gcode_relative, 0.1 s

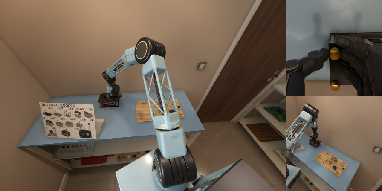R 790 62 993, 0 -1 -100, 45 89 0, 19, tips 0 -21 175, 30 11 175, 0 21 178, -30 13 176. Base. Camera 13 165 1757, 63 -33 -70, -46 -89 0

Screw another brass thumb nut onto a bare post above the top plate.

G91 G1 X0.0 Y0.0 Z0.0 A-0.2 B-0.2 C-10.3 S4.0
